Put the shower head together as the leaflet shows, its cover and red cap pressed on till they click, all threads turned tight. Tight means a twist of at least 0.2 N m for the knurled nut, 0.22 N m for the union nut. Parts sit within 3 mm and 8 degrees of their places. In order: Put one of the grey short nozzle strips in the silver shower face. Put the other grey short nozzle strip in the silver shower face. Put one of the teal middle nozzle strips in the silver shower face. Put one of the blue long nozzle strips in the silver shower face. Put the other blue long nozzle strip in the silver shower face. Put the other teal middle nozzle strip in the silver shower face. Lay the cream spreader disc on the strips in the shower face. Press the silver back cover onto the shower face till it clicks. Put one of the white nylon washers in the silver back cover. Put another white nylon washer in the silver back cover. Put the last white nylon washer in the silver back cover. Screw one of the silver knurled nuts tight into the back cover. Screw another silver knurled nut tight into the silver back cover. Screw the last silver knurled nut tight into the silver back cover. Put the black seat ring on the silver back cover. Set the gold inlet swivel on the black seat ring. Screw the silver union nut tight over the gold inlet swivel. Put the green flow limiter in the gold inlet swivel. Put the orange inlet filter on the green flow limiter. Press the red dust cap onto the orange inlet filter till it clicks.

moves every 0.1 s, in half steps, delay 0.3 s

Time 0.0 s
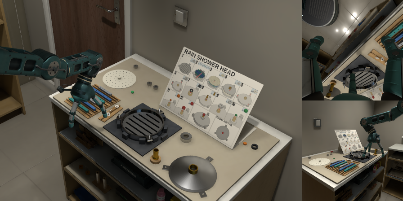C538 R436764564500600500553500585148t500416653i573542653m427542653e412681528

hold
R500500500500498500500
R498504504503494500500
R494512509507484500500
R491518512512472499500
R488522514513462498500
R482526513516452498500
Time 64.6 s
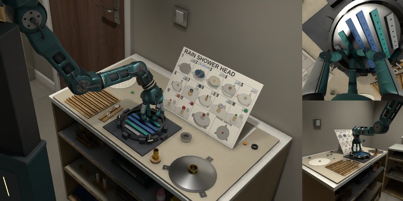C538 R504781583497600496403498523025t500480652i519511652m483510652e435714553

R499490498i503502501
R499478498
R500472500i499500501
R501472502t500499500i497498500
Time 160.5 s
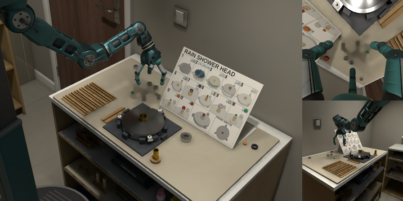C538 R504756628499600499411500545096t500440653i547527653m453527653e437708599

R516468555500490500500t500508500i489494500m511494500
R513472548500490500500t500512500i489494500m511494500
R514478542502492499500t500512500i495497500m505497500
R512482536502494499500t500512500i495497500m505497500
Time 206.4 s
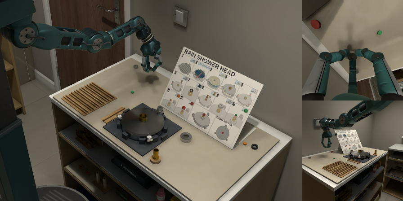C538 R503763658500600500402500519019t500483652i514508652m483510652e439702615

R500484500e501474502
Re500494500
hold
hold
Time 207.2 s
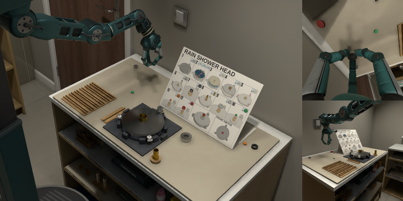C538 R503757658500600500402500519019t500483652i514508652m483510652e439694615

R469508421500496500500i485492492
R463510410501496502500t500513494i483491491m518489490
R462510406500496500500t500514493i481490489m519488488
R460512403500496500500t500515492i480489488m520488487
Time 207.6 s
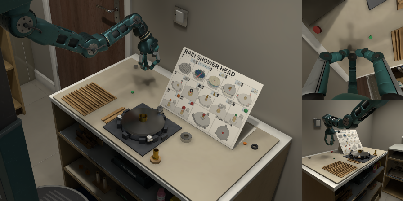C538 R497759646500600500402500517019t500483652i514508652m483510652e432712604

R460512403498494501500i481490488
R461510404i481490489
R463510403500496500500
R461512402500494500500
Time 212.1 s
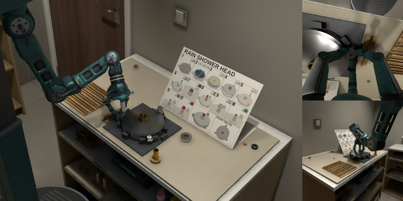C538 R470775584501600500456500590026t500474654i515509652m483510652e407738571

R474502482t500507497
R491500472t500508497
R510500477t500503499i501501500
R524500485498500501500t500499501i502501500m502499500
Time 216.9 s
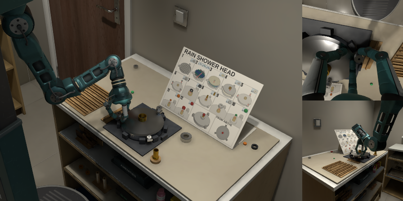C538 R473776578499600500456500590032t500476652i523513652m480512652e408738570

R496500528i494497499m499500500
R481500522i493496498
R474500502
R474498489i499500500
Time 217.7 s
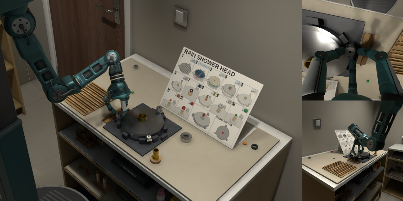C538 R469776584500600500455500589034t500471654i520512652m479512653e404739570

R509500476t500503499
R522500483t500500501
R527500482t500498501
R525500476m504497499
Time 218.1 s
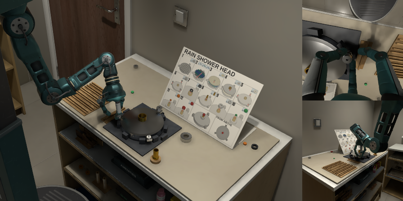C538 R465776580499600500455499589033t500477652i521512653m477514653e402740568

R526500488m506497498
R528500507m507496498
R516500521m503498499
R503500530m499500500
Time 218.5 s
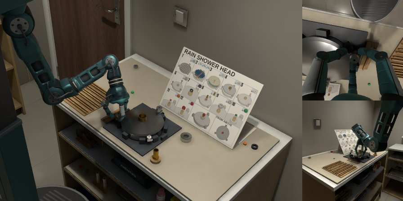C538 R470776577499600500455499589035t500476653i521512653m475514654e406739568

R504500532i499499499
R508500531i496498498
R496500528
R481500522i493496497
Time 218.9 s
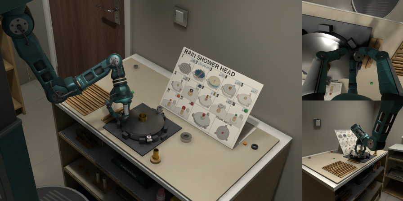C538 R473776582499600500455500589036t500475653i526515654m479512652e408738571

R474500502
R474500489i499500500
R469500486t500503499i501501501
R467500492
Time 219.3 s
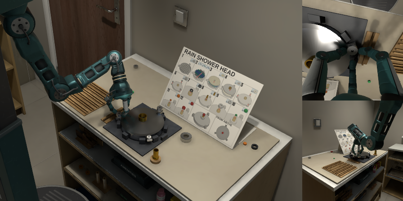C538 R471776586500600500455500590033t500473653i521512652m479512652e407738572

R477502500t500506498
Rt500507497
Rt500508497
hold
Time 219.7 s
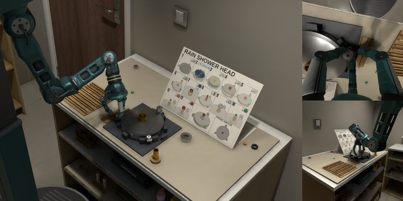C538 R466776583500600500455500590035t500471654i521512652m479512652e403739569

Rt500507498
R498498501t500507498
R497498490t500507498
R499500476t500507498
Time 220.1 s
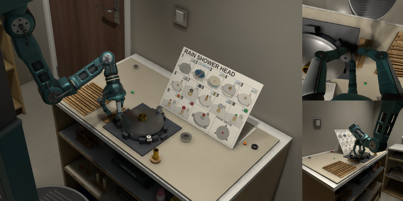C538 R465776583500600500456500590034t500473653i521512652m479512652e402739569

R508502474
R521500482t500497501
R527500482t500495501
R523500478m504497499
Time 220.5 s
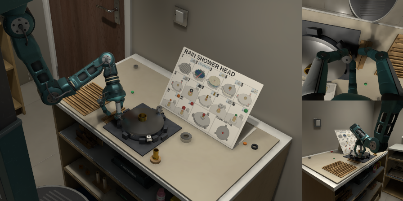C538 R465776580500600500455500589030t500480651i521512652m477513653e402740568

R525500486m506497499
R530500503t500499501m507496498
R519500518
R505500526m501500500
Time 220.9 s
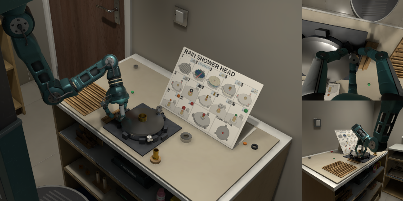C538 R470776577500600500455499589035t500476652i521512652m474515654e405739568

R501500532m499501501
R507500532
R499500528i495497498m499501500
R484498525i493496498
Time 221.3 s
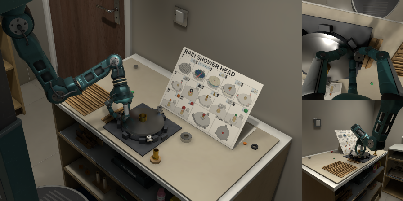C538 R473776580499600500455500590034t500475653i525514653m480511652e408738571

R475500506
R474500489i499500500
R469502486t500503499
R467502490t500504498
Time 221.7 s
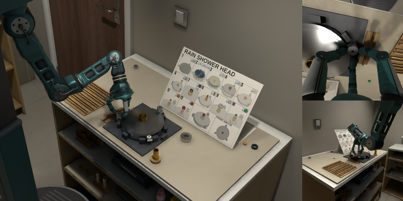C538 R471776586500600500455500590033t500473653i521512652m479512653e407738572

R475500484t500506498
R488500474t500507498
R506502475t500504499i501501500
R521500484t500499500
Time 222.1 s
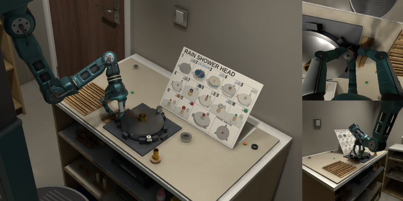C538 R466776583500600500455500589034t500472653i520512652m479512652e402740569

R527500482
R525500476m504498499
R526500485m505497498
R530500503m507496498
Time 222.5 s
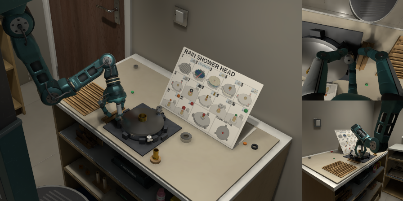C538 R468776579500600501455499589035t500476652i521512652m475515654e403739568

R519500518
R503500528m501500500
R501500532i498499500m499501500
R507500532
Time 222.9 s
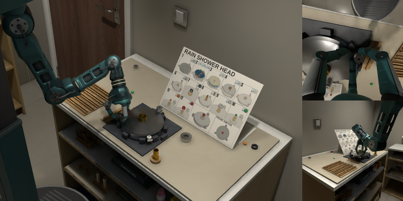C538 R473776578499600500456500590033t500475652i523513652m479512652e408738570

R499500528i494497499
R484500525i493496498
R476500508
R474498489i499500499
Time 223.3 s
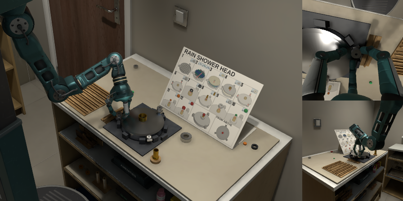C538 R473776584499600500455500589036t500475652i526515654m479512652e409738572

R469500486i501501500
R467502490t500504499
R475502484t500506499
R488500474t500507498
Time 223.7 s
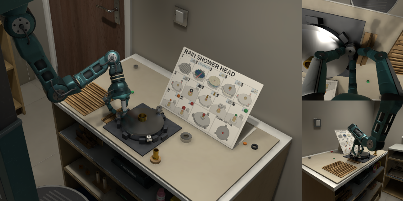C538 R469776584500600500455500590034t500471653i520511652m479512652e405739570

R506500475
R520500483t500500499
R527500482t500498500
R525502476t500498501
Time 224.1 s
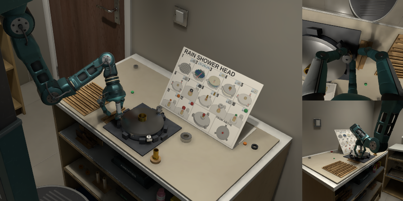C538 R465776580500600500455500589032t500477652i521512652m477513652e402740568

R526502485m505497499
R530500503m507496499
R519498518m504498499
R503498528m501500500
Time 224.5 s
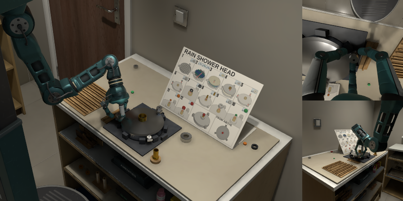C538 R471776577499600500455499589034t500475652i521512652m476514653e405739568

R501500532m499501500
R507500532
R499500528i495497499
R484500525i493496498
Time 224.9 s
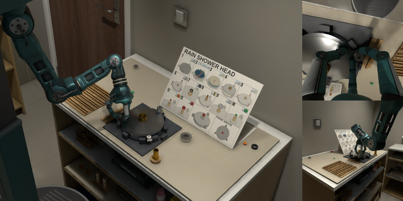C538 R473776580499600500455500589034t500475653i525514653m480512652e408738571

R476500508
R476500491i499499500
R469502486i501501500
R467500490t500504498
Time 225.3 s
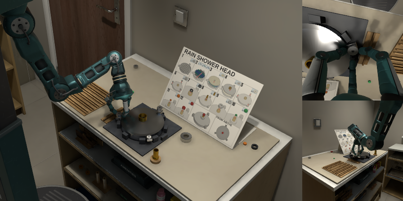C538 R471776586500600500455500589033t500473653i521512652m479512652e407738572

R474500485t500506498i501501500
R487502472t500507498
R505502474t500505499
R522500483t500500501
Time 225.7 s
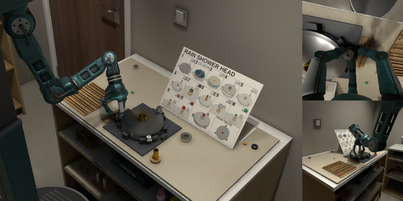C538 R466776583500600500455500590035t500471653i521512652m479512652e402740569

R528500484t500498501
R525500476m504498499
R526500485t500499500m505497499
R530500503m507496498
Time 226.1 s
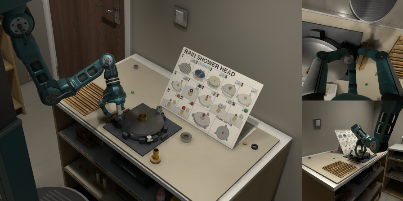C538 R467776579500600500455499589034t500477652i521512652m475514653e403739568

R519500518m504498499
R503500528m501500500
R501500532m499501500
R508500534
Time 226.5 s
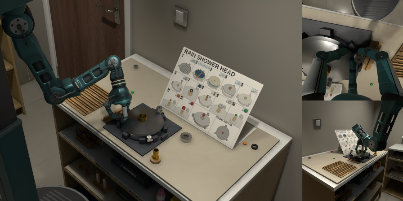C538 R473777577499600500456500590033t500475653i523513653m480512652e408738570

R500500530i494497499
R484498525i493496498
R475500506
R474500489i499500500
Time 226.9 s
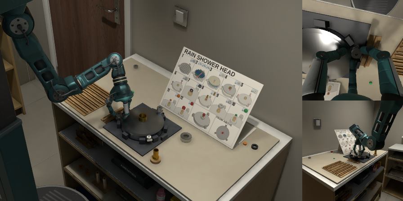C538 R473777584499600500455500589036t500475653i526515654m479512652e409738572

R469500486
R466500491
R474502485t500506498i501501500
R488502474
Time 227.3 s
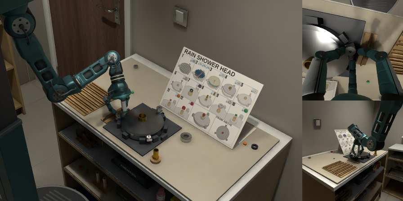C538 R469776584500600500455500589034t500472654i520512652m479512652e405739570

R506500475t500504498
R522500483t500499500
R527500482
R526500475
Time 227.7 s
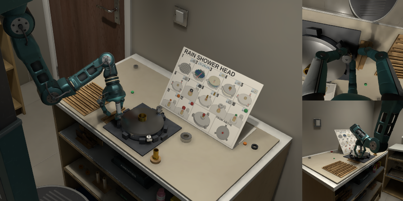C538 R465776580500600500455500589033t500476652i521512652m477513653e401740568

R526500485m506497498
R530500503m507496498
R522500509m504498499
R508500507m501500500
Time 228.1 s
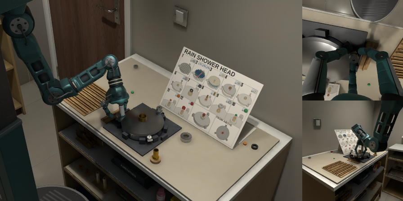C538 R470777577500600500455499589036t500475652i521512652m475515653e405739568

Rm499501500
R502500503i497498499
Ri496498499
R498500511
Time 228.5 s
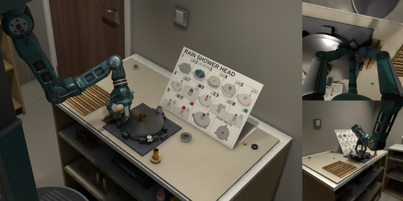C538 R473776578499600500455500590034t500475652i524514653m480512652e408738569

R495500524i495497499
R500500530
R507500532502498499500m500500501
R498498514502466499500i493496498
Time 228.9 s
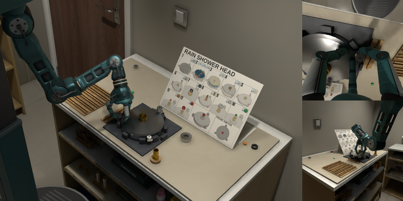C538 R473777579499600500455500589034t500475652i523513653m479512652e408738570

R480498493502422499500i492496497
R478498484500400500500
R487498490499396498500i495497498
R498498497502396499500i501501500
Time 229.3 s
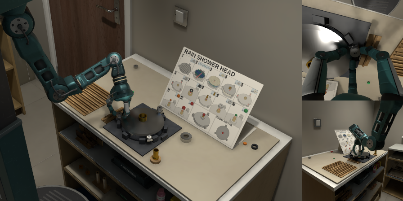C538 R472777583499600500439499580034t500475652i523513653m479512653e403740568

R500500500502398499500i503502501
R503500500500432497500
R500500500499472498500
hold
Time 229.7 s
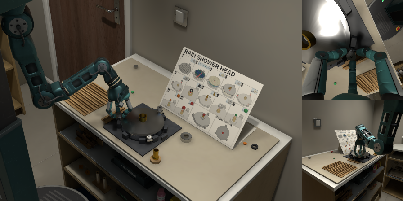C538 R469776581499600500401499513030t500475652i518510651m479512653e393741563

hold
R500500500
hold
Rt500504500i497498500m505497499
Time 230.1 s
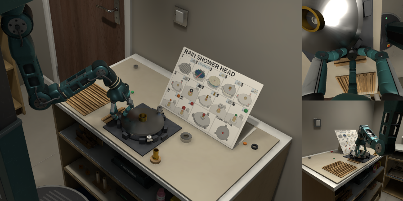C538 R470776581500600500400500491032t500475652i520512652m479512653e393741562

hold
Rt500504500i496498500
Rt500504500i496498500m504498500
Rt500504500m499500500
Rt500499500i496498500
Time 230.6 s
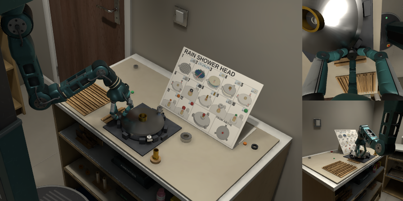C538 R470776581500600500400500492025t500478652i518511652m482510652e393741562

Ri499499500
Rt500512495i487493493m516491493
Rt500524487i474485481m529483481
Ri474485481
Rt500525486i471483478m531482478
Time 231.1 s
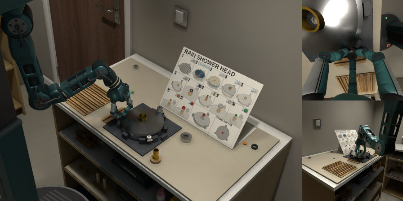C538 R470776581500600500400500492021t500480652i514508652m483510652e393741562

Rt500526485i470483476m533481475
Ri469482476m534481474
Rt500528483i468481473m536479471
Rt500531480i465480468m539478466
R498498501500512500500t500533478i463479466m541477463
R498498501500540500500
R498498501500564500500
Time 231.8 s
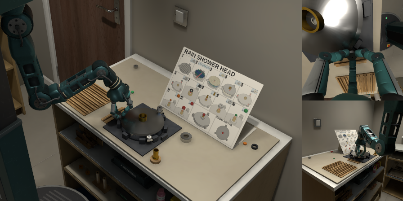C538 R470776581500600500400500492017t500482651i513507651m484509652e393741562

R497498502500574500500
R497498502500576500500
R498498504500574500500
R500498503500562500500
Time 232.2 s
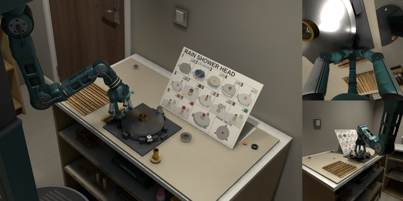C538 R470776581500600500403500525017t500483651i513507651m484509652e395741564

R500498503500536500500
hold
hold
R500498503498528501500
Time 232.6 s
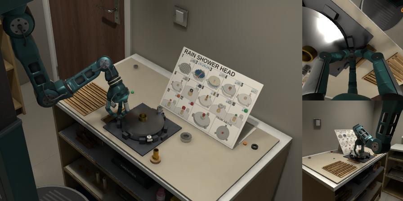C538 R469776581500600501426500567017t500483651i513507651m484509652e400740567

R500498503498556501500
R500498503500566500500i463480467m541477462
R501498502500562500500
R500498500498538501500
